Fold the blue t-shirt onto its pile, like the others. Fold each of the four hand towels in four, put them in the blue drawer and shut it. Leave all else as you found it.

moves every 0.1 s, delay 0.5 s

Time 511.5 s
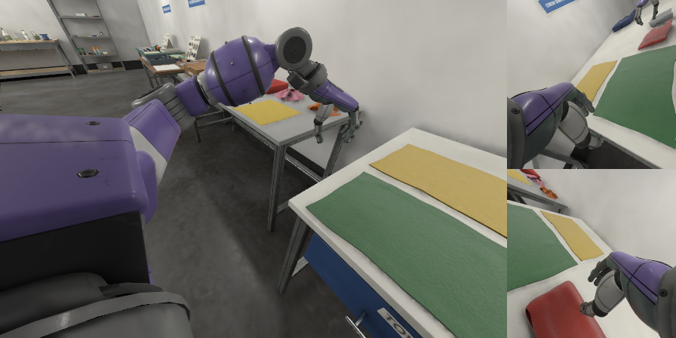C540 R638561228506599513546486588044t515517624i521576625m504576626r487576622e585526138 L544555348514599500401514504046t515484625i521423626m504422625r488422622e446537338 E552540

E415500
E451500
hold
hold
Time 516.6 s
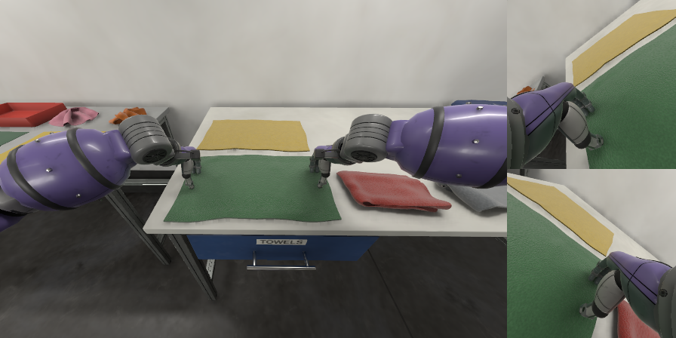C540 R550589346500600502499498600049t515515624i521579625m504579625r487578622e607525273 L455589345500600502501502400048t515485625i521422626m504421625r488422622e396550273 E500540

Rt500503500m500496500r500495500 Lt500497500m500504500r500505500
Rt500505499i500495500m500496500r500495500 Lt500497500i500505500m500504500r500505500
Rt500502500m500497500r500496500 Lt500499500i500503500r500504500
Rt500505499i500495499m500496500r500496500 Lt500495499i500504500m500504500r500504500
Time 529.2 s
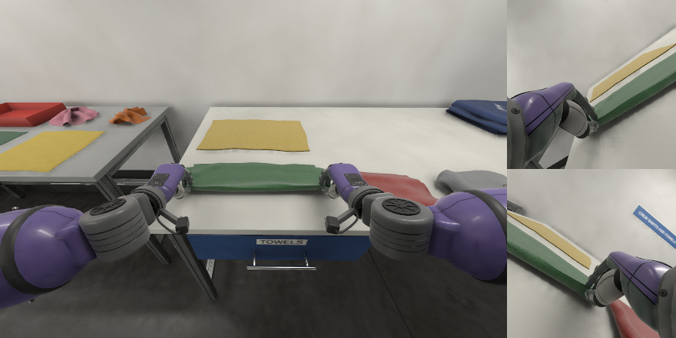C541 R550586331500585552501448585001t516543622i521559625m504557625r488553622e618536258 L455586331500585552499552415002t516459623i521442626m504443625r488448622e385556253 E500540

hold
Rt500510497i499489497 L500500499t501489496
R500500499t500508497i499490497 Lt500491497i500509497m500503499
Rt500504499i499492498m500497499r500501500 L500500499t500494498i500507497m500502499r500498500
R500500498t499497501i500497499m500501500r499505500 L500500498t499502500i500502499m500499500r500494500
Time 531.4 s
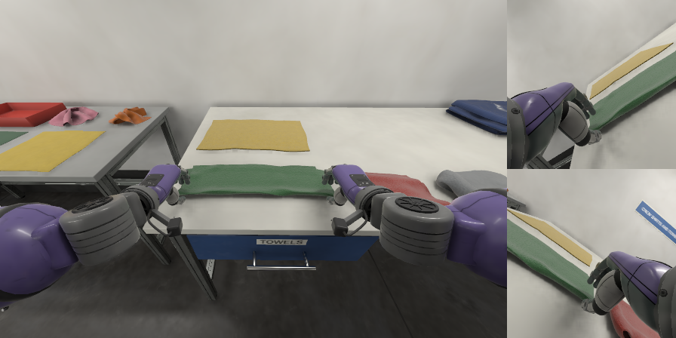C541 R551583327500590544501456590034t515522624i521572625m504572625r488572622e619533255 L454583327500590544499544410034t515478624i521428625m504428625r488428621e384552253 E500540

R508487507495494499500t501498500i500502500m500502500r500502500 L497489508495510501500
R508486508496494500500 L497488508496510501500t500503500i500497500m500497500r500497500
R508486508496494500500t500498500i500502500m500502500r500502500 L497489507496509501500
R508486508495494500500 L496489508495509501500t500503500i500497500m500497500r500497500
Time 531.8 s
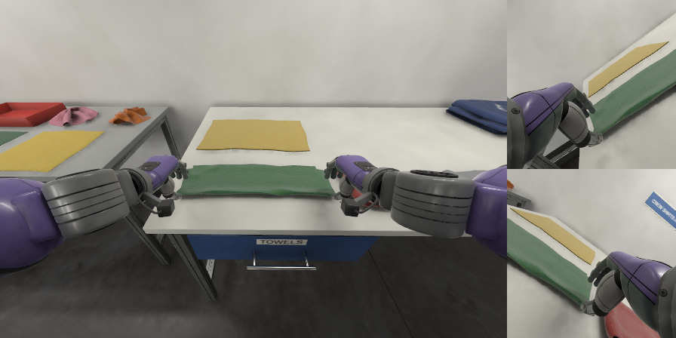C541 R553577328499594535497465594041t514519624i521575625m504575625r488576622e620529253 L453578328502594535494535406041t515481624i521425625m504425625r488425621e383547254 E500540

R508486508495494499500t500498500i500501500m500501500r500502500 L496489508495510501500
R508486508496494499500m500501500 L497489508496510501500t501503500i500498500m500498500r500497500
R508486508496494499500t500498500i500502500m500502500e499491499 L497489508496509501500i500498500m500498500
R508486508495495500500r500501500 L497489508496509501500t500503500i500497500m500498500r500498500
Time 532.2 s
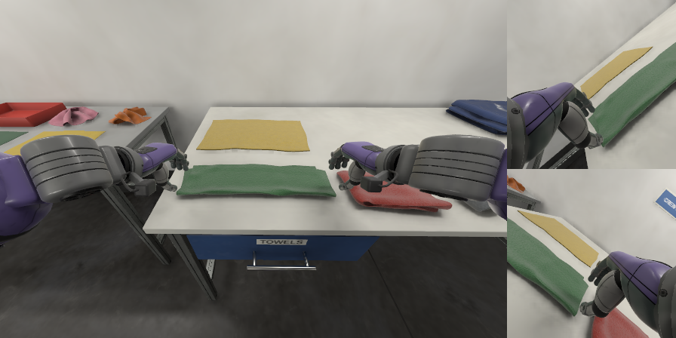C541 R556572331497596528489472595045t515517624i521577625m504577625r487577622e622527249 L452574331504596528480528406047t514484624i521422625m504422625r488422621e382543253 E500540

R508486507495495500500m500501500 L497490508496509501500t500502500i500498500
R505492504 L499494505497506500500r500499500
hold
R500500500
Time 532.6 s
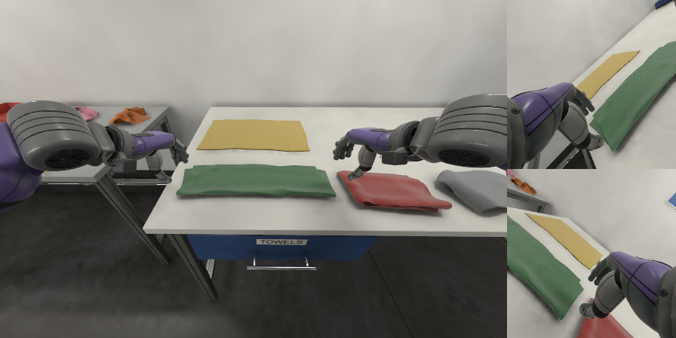C541 R559566334496598521480478596048t515515624i521578625m504579625r487579622e622524248 L451569334506598521466521408052t515487624i521420625m504420625r488419621e382540255 E500540

R500500500500499500500
hold
hold
hold
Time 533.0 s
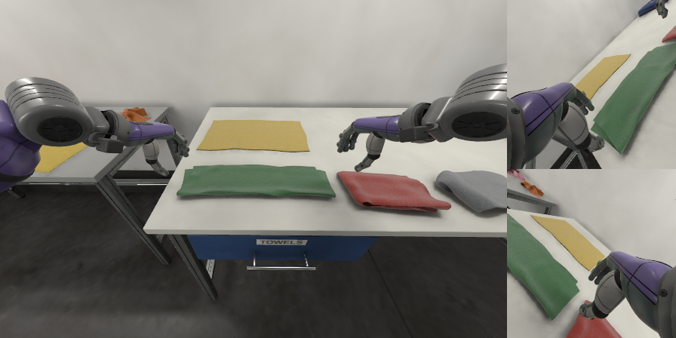C541 R561563335495598517476483595050t515514624i521579625m504580625r487580622e621523249 L450567336507598516458517411056t515489624i521418625m504418625r488417621e383540256 E500540

hold
R506499500500499500500 L508501502499505501500i500499500m500499500r500499500
R512498500500498500500 L516502503499510501500t500501500m500498500
R514498500500497500500 L521503505499513502500
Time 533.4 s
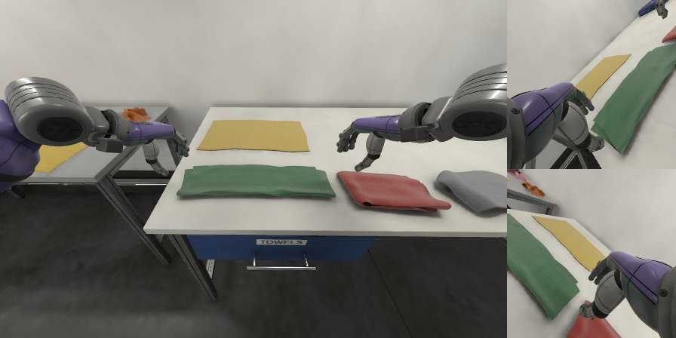C541 R561563336495598517475483595050t515514624i521579625m504580625r487580622e621523249 L450567336507598516458518411056t515489624i521418625m504418625r488417621e383540256 E500540

R513497500500497500500 L520503505499513502500t500502500i500499500r500499500
R514497500499497499500 L520503505499513501500t500501500r500499500
R514498501499497499500 L520503504499512501500t500501500i500498500m500499500r500498500
R514498500499497500500 L520503504499512501500t500501500
R514498500500498500500 L520503504499512502500m500498500
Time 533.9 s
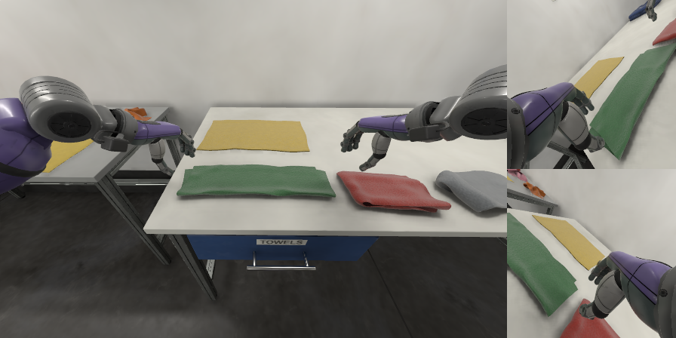C541 R565562335495599516472483595050t515514624i521579625m504580625r487580622e622524246 L455568337507599514448516416057t515489624i521417625m504417625r488417621e385541261 E500540

R514498500500497500500 L520503504499512502500t500501500
R514498500499497500500 L520502505499512501500t500501500i500499500r500499500
R514498500499497500500 L520502505499512501500t500501500e515500517
R514498500 L520503505499513501500t500502500m500499500r500499500e516499517
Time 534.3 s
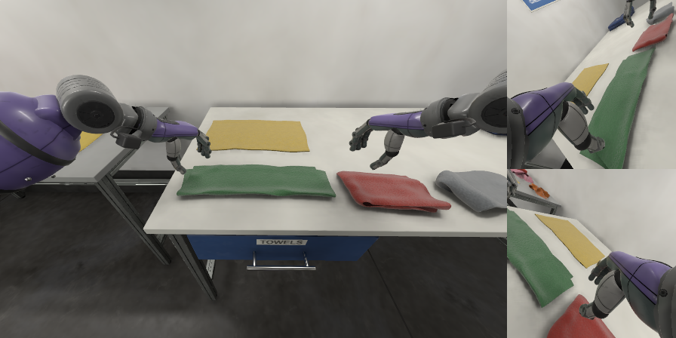C541 R571561335495599515468484593050t515514624i521579625m504580625r487580622e623525244 L464569339508599511432513427060t515490624i521416625m504416625r488415621e390542268 E500540

R514498500500497500500 L520503504499512501500r500499500
R514497500500497499500 L520503504499512501500t500501500
R514498500499497499500 L519505503499512502500
R513498500499497500500 L518507503500511502500
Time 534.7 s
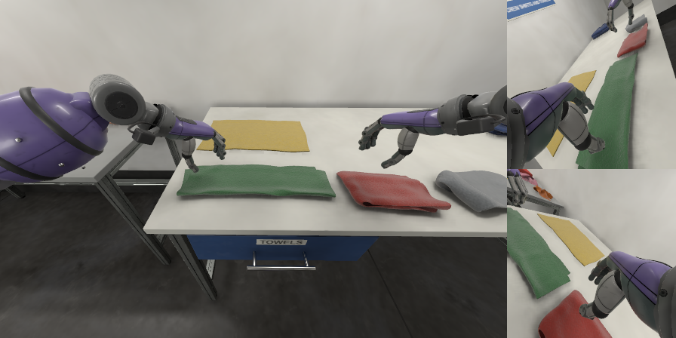C540 R577560335494599514464485592050t515514624i521579625m504580625r487580622e624526241 L473570341507599508420510441062t515491624i521415625m504415625r487414621e397543275 E500540

R508499500 L518508502500510501500
L518508502500511501500
L517507502500511502500
L517508503500511502500
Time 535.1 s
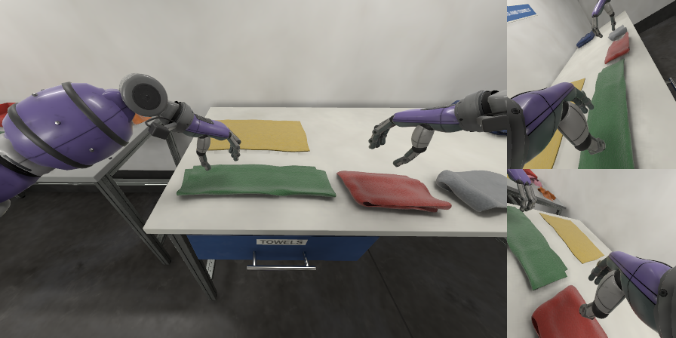C541 R583559335494599513460485591050t515514624i521579625m504580625r487580622e624526240 L481571342506600505410507456063t515493624i521414625m504414625r487413621e404543282 E500540

L518508502501511501500
L517508502501510501500
L517508502500511502500
L517507502500511502500
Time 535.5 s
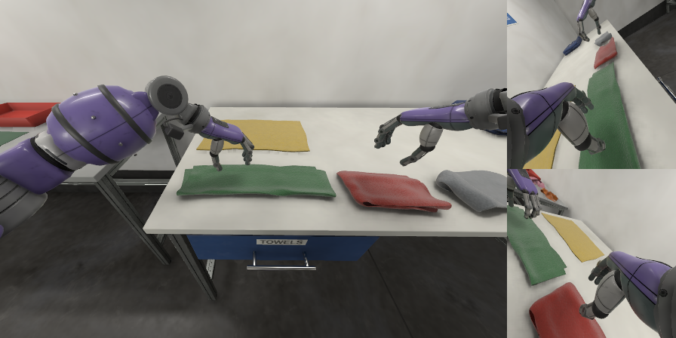C541 R585559335494599513459486590050t515514624i521579625m504580625r487580622e625526239 L489575343504600504404505471063t515493624i521414625m504414625r487413621e412545287 E500540

L518508502500511501500
L516508502500510501500
L510509501500506501500
L504509501
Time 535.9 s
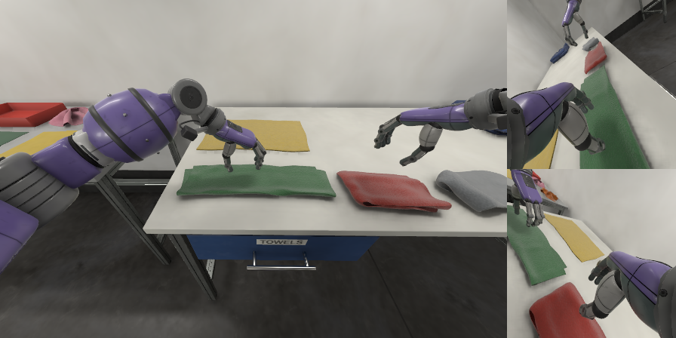C540 R585559335494599513459486590050t515514624i521579625m504580625r487580622e625526239 L496578344503600504401503487063t515493624i521414625m504414625r487413621e420546291 E500540

L501510500e499501500
L500509500
L499508500
L500509500
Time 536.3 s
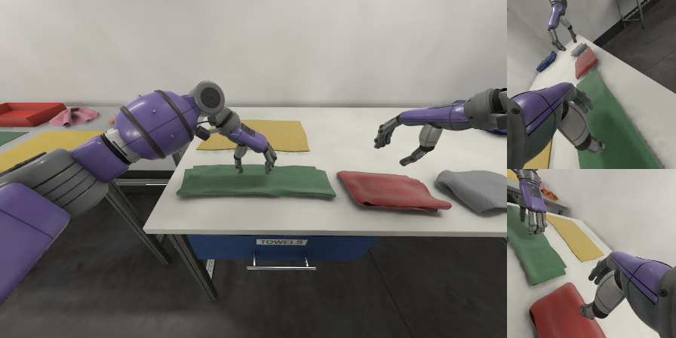C541 R585559335494599513459486590050t515514624i521579625m504580625r487580622e625526239 L502581345502600503400501501063t515493624i521414625m504414625r487413621e428547294 E500540

L500509500
L500509500
L500506500
hold
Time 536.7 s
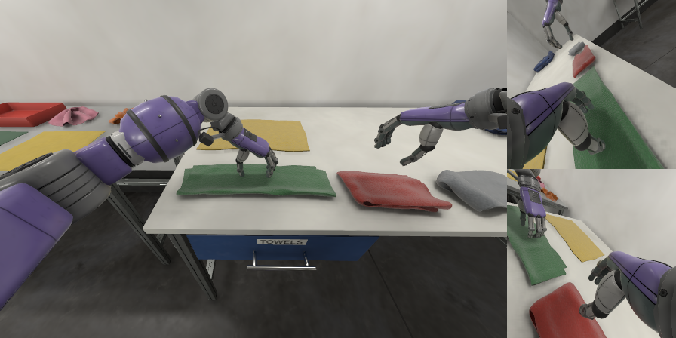C541 R585559335494599513459486590050t515514624i521579625m504580625r487580622e625526239 L502585345501600503400501501063t515493624i521414625m504414625r487413621e428547294 E500540

Li499499500m501500500
hold
hold
hold
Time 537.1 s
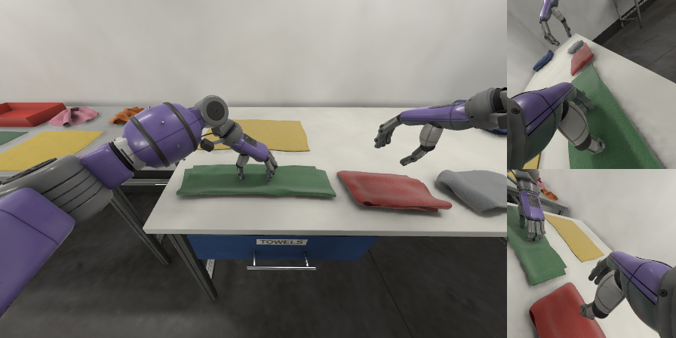C540 R585559335494599513459486590050t515514624i521579625m504580625r487580622e625526239 L502588345502600503400502500064t515493624i521414625m504414625r487413621e428549294 E500540

R501500501
R501501501 Li500499500
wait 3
Lt500497500i500501500m500501500r500505500
Lt501491500i500505500m500502500r500506500
Lt501485500i500508500m500504500
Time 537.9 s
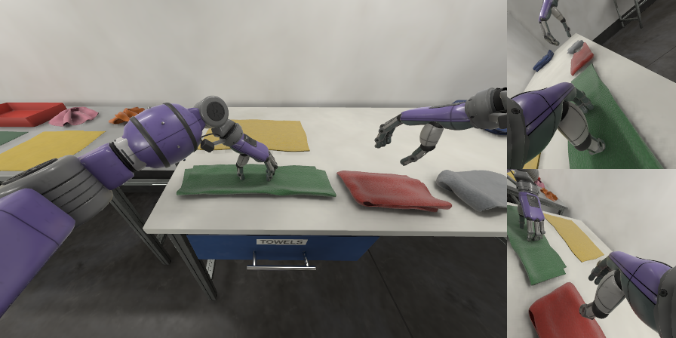C540 R585559335494599513459486590050t515514624i521579625m504580625r487580622e625526239 L502588345502600503400502500064t515493624i521414625m504414625r487413621e428549294 E500540

Lt501485499i500509500m500505500r500503500
Lt501483497i500511499m500507499r500504500
Lt500489498m500507499r500506500
Lt500495500m500506500r500507500
Lt500500501i500503500m500504501r500507500
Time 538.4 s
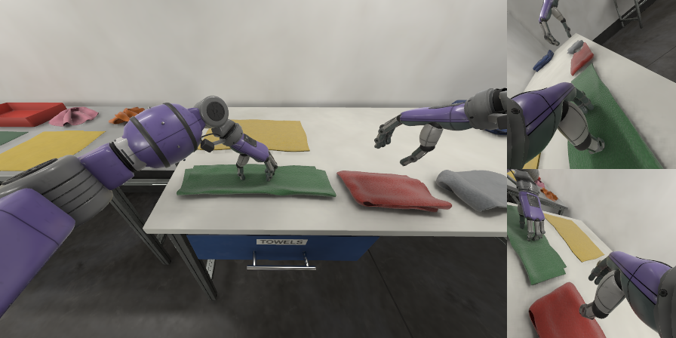C540 R585559335494599513459486590050t515514624i521579625m504580625r487580622e625526239 L502588345502600503400502500056t515487624i521417625m504415625r487419621e428549294 E500540

Lt500502501r500504500
Lt500505501i500499501m500500501r500499500
Lt499508501i500497501m500499500r500496500
Lt499509501m500498500r500495500
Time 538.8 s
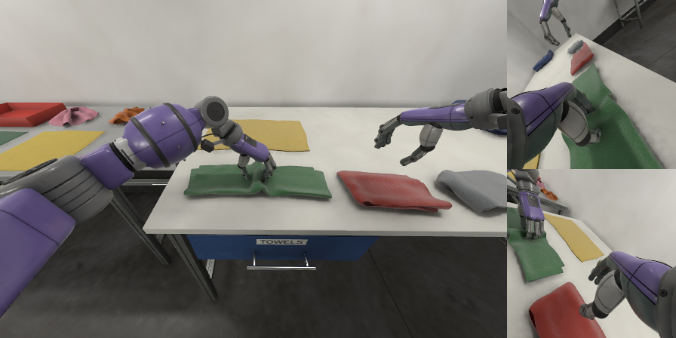C540 R585559335494599513459486590050t515514624i521579625m504580625r487580622e625526239 L502588345502600503400502500033t516473623i521426625m504424624r488424621e428550294 E500540

Lt500508501i500496500
Lt500507500
Lt500506500
Lt500505500i500498500
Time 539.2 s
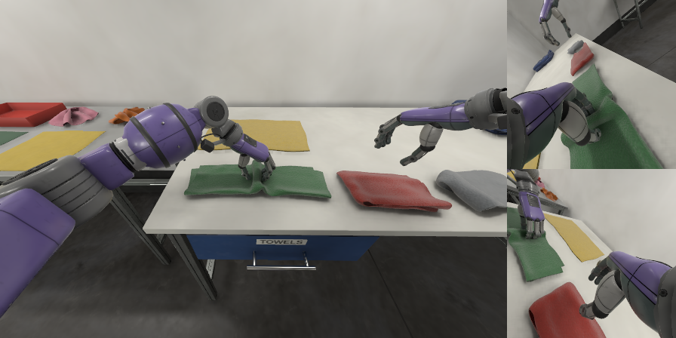C540 R585559335494599513459486590050t515514624i521579625m504580625r487580622e625526239 L502588345502600503400502500035t515476624i521427625m504425625r487426622e428550294 E500540

Lt500498500i500501500r500505500
Lt501490500i500505500m500502500r500506500
Lt501482497i500509499m500504499
Lt502478496i500511498m500506499
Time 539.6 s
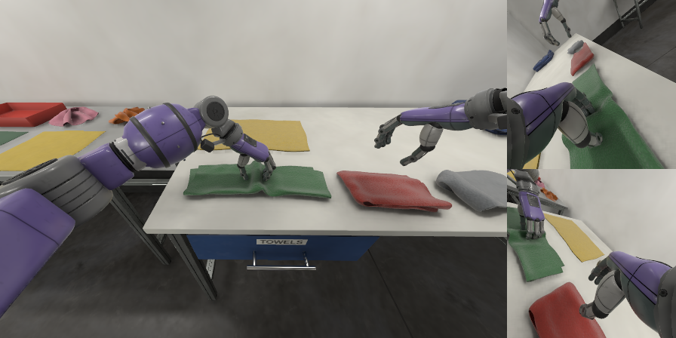C540 R585559335494599513459486590050t515514624i521579625m504580625r487580622e625526239 L502588345502600503400502500044t515483624i521424625m504424625r487423622e428549294 E500540

Lt502480495i500512498m500507499r500503500
Lt501490498i500508499m500506500r500504500
Lt500495499i500507499m500505500r500505500
Lt500499501i500504500m500504500r500505500
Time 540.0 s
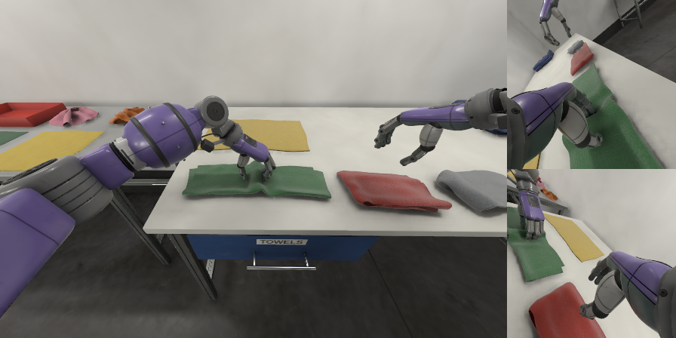C540 R585559335494599513459486590050t515514624i521579625m504580625r487580622e625526239 L502588345502600503400502500035t515477624i521427625m504425625r488428621e428549294 E500540

Lt500498500i500504499m500504499r500505500
Lt500499500i500503500m500503500
Lt500493498i500506498m500505499r500503500
Lt500494498i500506499r500502500
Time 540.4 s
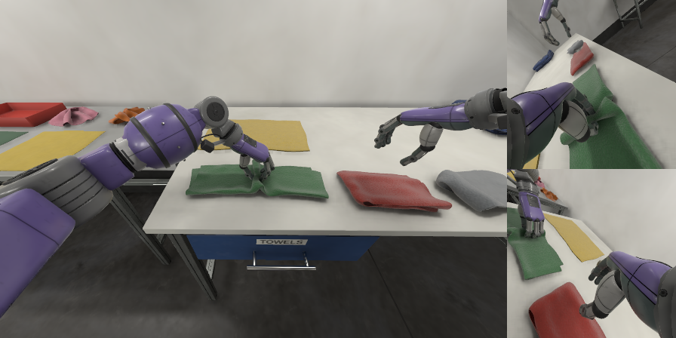C540 R585559335494599513459486590050t515514624i521579625m504580625r487580622e625526239 L502588345502600503400502500013t516462621i521436624m504432624r488433621e428550293 E500540

Lt501488496i500509498m500506499r500502500
Lt501487496i499509498
Lt502487495i499509497m500506498r500502500
Lt502487495i499510497m500507498r500502500
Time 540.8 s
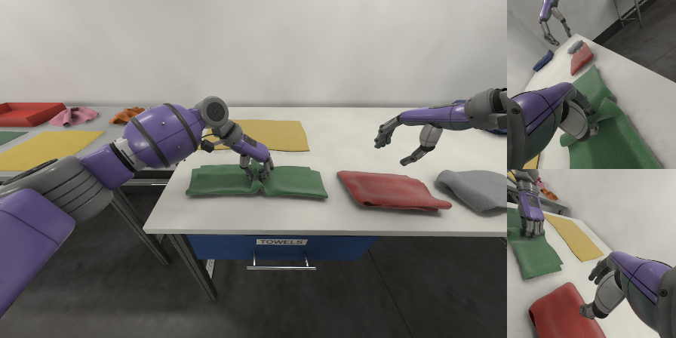C540 R585559335494599513459486590050t515514624i521579625m504580625r487580622e625526239 L502588345502600503400502500010t516462622i521438624m504435624r488438622e428550293 E500540

Lt502486495r500502500
Lr500502500
Li500511497
Lm500507498r500502500
Lt502485494
hold
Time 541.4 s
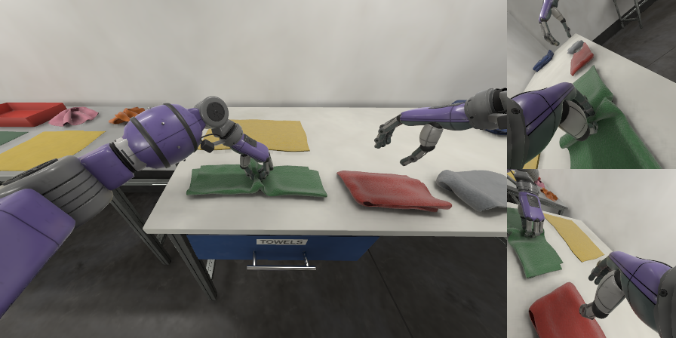C540 R585559335494599513459486590050t515514624i521579625m504580625r487580622e625526239 L502588345502600503400502501008t515461622i520439625m504437624r488441622e428550294 E500540

Li499511496m501507498
hold
Lt503484494r500502500
Li500511496
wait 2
L500494500500500500500
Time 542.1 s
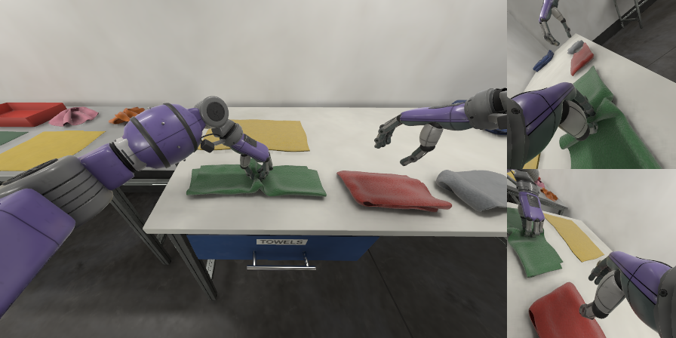C540 R585559335494599513459486590050t515514624i521579625m504580625r487580622e625526239 L502588345502600503400502501007t514461622i521440625m504438625r487442622e428550294 E500540

L500486500
L500481499m500506498
L500480499500500499500i499512496
L500480500
L500481500t503484494
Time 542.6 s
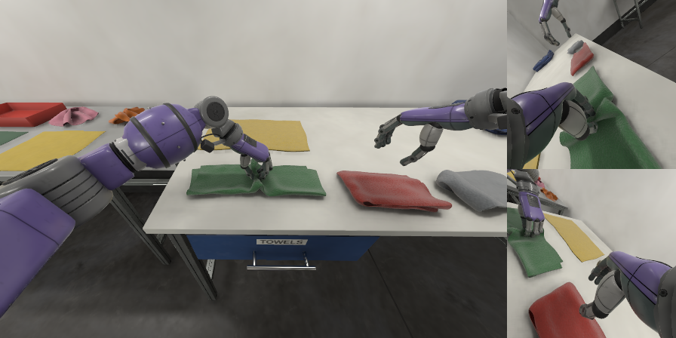C540 R585559335494599513459486590050t515514624i521579625m504580625r487580622e625526239 L502588345502600503400502500006t514460622i521440625m504439625r487443622e428549294 E500540

L501481499m500506498
L501481499500500499500r500501499
L503480499r500502499
L506479498499500499500
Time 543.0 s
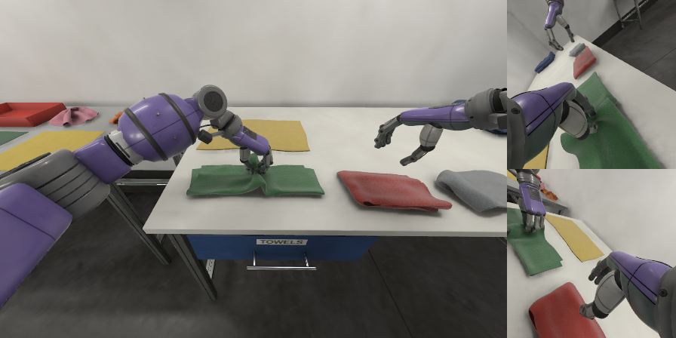C541 R585559335494599513459486590050t515514624i521579625m504580625r487580622e625526239 L502580345503600504400503501005t514460622i521440625m504440625r487443622e427546294 E500540

L508477497499500498500e504487503
L507478497i499513496r500501500e503487502
L507479498500500498500e504489502
L508479498m500507498
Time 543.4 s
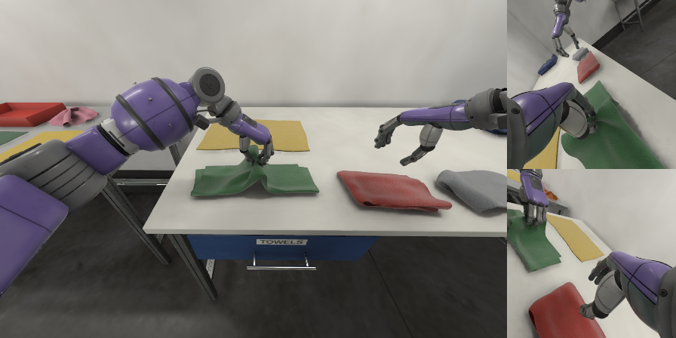C541 R585559335494599513459486590050t515514624i521579625m504580625r487580622e625526239 L503572344503600504400503501005t514460622i521440625m504440625r487444622e428542295 E500540

L508478497500500498500t503483493i500513495
L508479497r500501500
L507478497499500498500t503482493
L507479497
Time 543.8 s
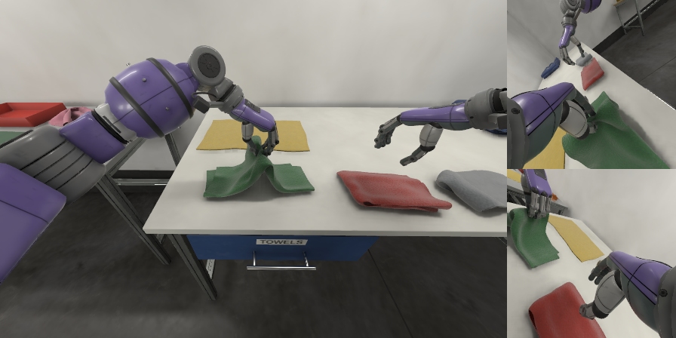C541 R585559335494599513459486590050t515514624i521579625m504580625r487580622e625526239 L505564343505600503400505501005t514460622i521440625m504440625r487444622e429538296 E500540

L508479498500500498500
L509479497i499513495m500507497r500502500
L513483496499500499500
L518487495499500499500
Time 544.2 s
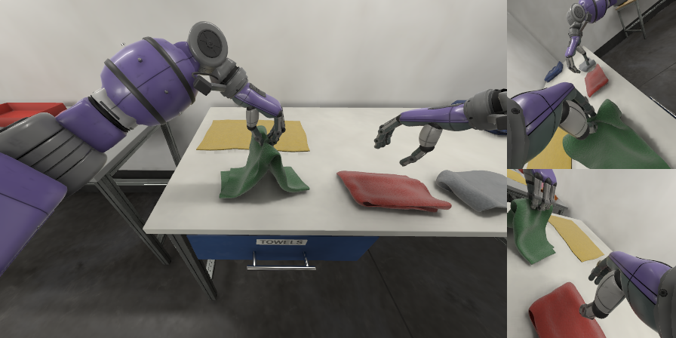C541 R585559335494599513459486590050t515514624i521579625m504580625r487580622e625526239 L509554342508600503400508501005t514460623i521441625m504440625r487445622e432534297 E500540

L521489495
L521489495500500499500e513489502
Re499498500 L521489495
L521490495500500498500
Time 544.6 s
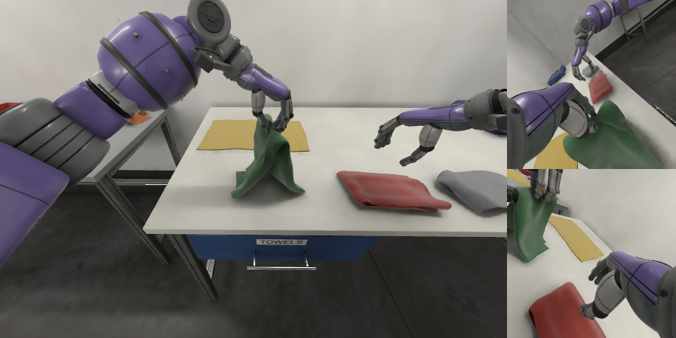C541 R585559335494599513459486590050t515514624i521579625m504580625r487580622e625526239 L513545341510599502401510501004t514460623i522441625m504440625r487445622e436529298 E500540

L521490495
L520491495499500499500
L521489495499500499500
L520489495
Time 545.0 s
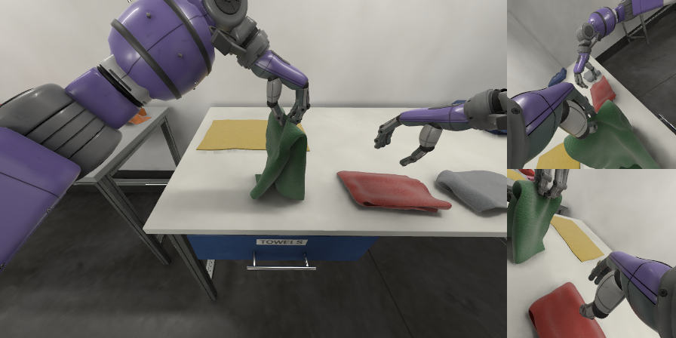C541 R585559335494599513459486590050t515514624i521579625m504580625r487580622e625526239 L522540339511599501401511501004t514460623i522441625m504440625r487446622e442525298 E500540

L516494495
L512499496
L510501497500500499500
L510501497
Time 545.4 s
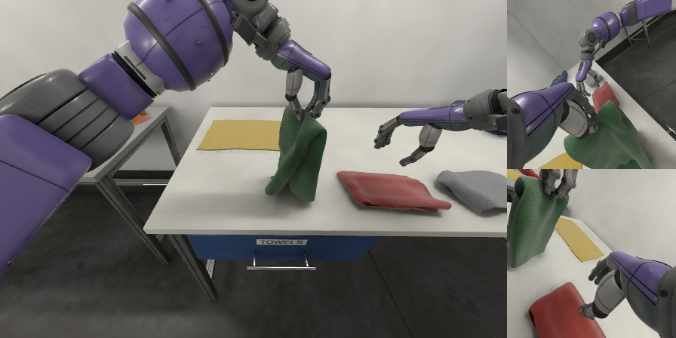C541 R585559335494599513459486590050t515514624i521579625m504580625r487580622e625526239 L531536336513599500401513501004t514460623i522441625m504440625r487446622e449522299 E500540

L510501497
L509501497
L505501498
hold
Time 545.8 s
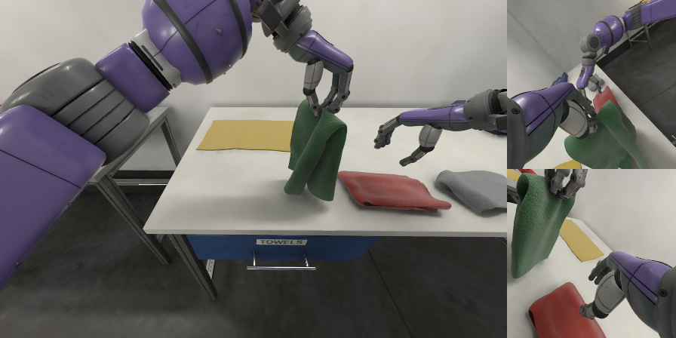C541 R585559335494599513459486590050t515514624i521579625m504580625r487580622e625526239 L537534335513599500401513501004t514460623i522441625m504440625r487446622e453521299 E500540

L500500500
hold
hold
L495503499
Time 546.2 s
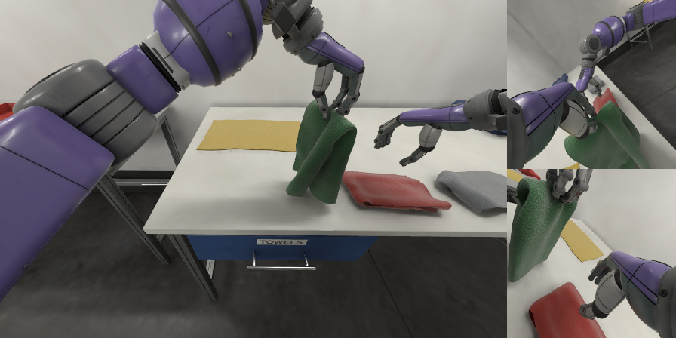C541 R585559335494599513459486590050t515514624i521579625m504580625r487580622e625526239 L541535333514599500401514501004t514460623i522441625m504440625r487446622e456522299 E500540

L491506499
L488508500
L489508499
L489508499
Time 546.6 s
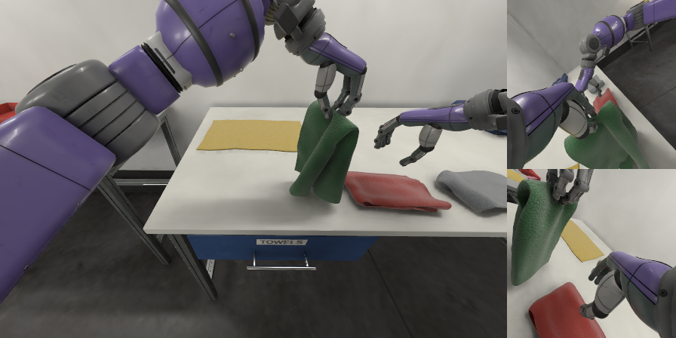C541 R585559335494599513459486590050t515514624i521579625m504580625r487580622e625526239 L541535333514599500401514500004t514460623i522441625m504440625r487446622e456522299 E500540

L489508499
L489508499
L489507499
L489508499
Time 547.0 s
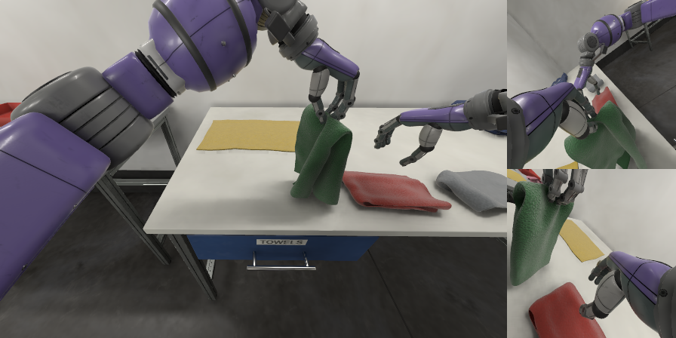C541 R585559335494599513459486590050t515514624i521579625m504580625r487580622e625526239 L537538333514599500401514500004t514460623i522441625m504440625r487446622e451525299 E500540

L489508499e487503499
L486507500
L483506500
L482506500
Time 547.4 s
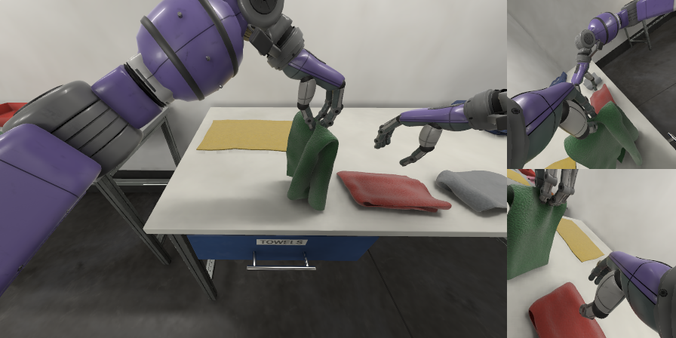C541 R585559335494599513459486590050t515514624i521579625m504580625r487580622e625526239 L533541333514599500401514500004t514460623i522441625m504440625r487446622e446528299 E500540

L482506500500500499500
L482506500
L482506500
L483506500
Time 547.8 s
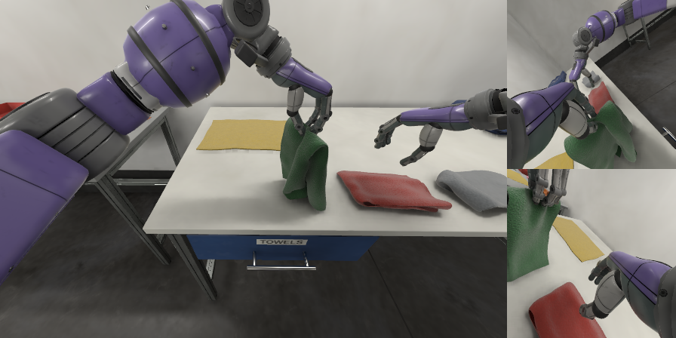C541 R585559335494599513459486590050t515514624i521579625m504580625r487580622e625526239 L527544332514599500401514500004t514460623i522441625m504440625r487446622e439529298 E500540

L483506499499500499500
L483506499
L482506500500500499500
L482506500
